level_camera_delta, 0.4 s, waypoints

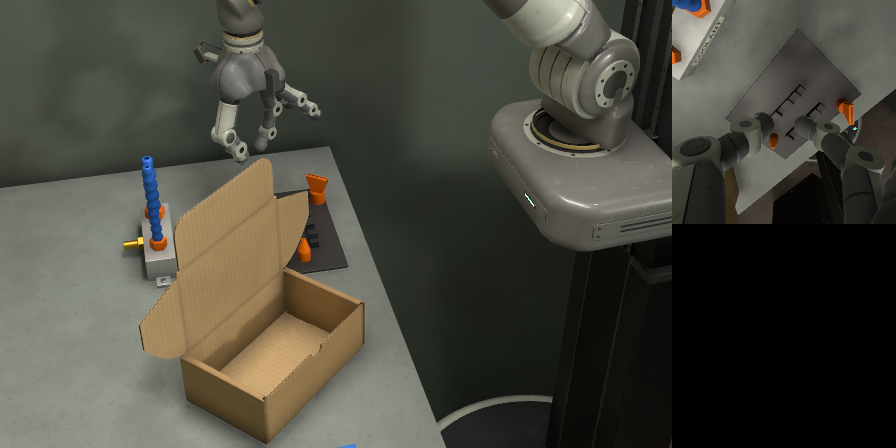R -151 878 1390, 0 100 0, 64 1 77, 20, tips 0 -23 176, 30 125 157, 0 21 178, -30 125 157. Base. Camera 1040, -1 60 80, 100 2 0

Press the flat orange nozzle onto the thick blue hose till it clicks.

R603577571500472500501t500500500i500500500m500500500r500501500 B500500500
